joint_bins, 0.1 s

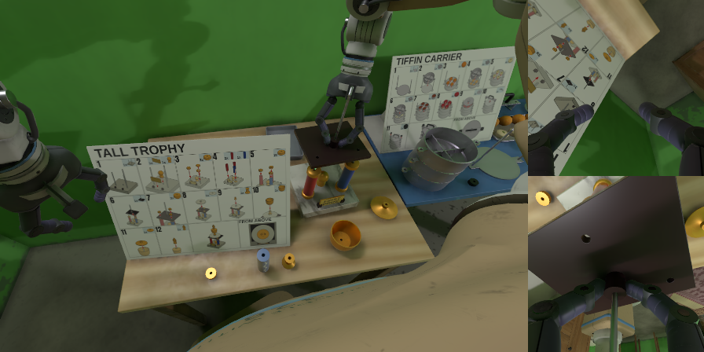R joints 118 44 -137 81 -71 46 -105, 362 -380 213, -28 28 -92, -70 -71 0, 16, tips 0 -17 145, 0 15 146. L joints 125 8 -114 107 -70 17 125, 395 139 270, 19 10 -98, -50 87 -1, 45, tips 0 31 146, 0 -30 146. Torso joints 515. Base. Camera 86 -37 625, 52 -28 -81, -48 -88 0

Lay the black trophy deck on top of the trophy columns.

127 128 129 129 129 127 129 1 128 128 128 128 128 128 128 128 128 128 128 128 128 92 128 128 128 128 128 128 128 128 128 128
